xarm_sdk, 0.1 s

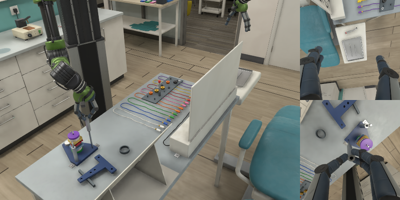R 539 -256 207, -4 -5 -100, -34 -94 6, 6, tips 0 -12 144, 12 11 146, -12 12 146. L 472 758 394, -1 0 -100, -99 -10 1, 126, tips 0 75 145, 12 -74 147, -12 -74 147. Base. Camera 1492 -518 909, -71 44 -55, 55 83 -3
right.set_servo_cartesian([538.7, -256.0, 207.1, 176.4, 0.8, -20.0])
right.set_gripper_position(42)
right.move_thumb(0.0, -11.9, 144.3)
right.move_index(11.5, 11.0, 146.3)
right.move_middle(-11.5, 11.8, 145.8)
left.set_servo_cartesian([472.4, 758.0, 394.4, 179.6, -0.2, -84.1])
left.set_gripper_position(850)
left.move_thumb(0.0, 75.2, 145.4)
left.move_index(11.5, -74.1, 146.5)
left.move_middle(-11.5, -74.1, 146.5)
base.move(0.0, 0.0, 0.0)

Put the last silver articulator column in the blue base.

right.set_servo_cartesian([539.1, -256.2, 202.6, 176.3, 0.9, -18.0])
right.set_gripper_position(0)
right.move_thumb(0.0, -2.5, 140.8)
right.move_index(11.5, 3.7, 143.8)
right.move_middle(-11.5, 2.5, 142.1)
left.set_servo_cartesian([472.1, 758.1, 394.4, 179.6, -0.2, -84.1])
base.move(0.1, 0.0, 0.0)
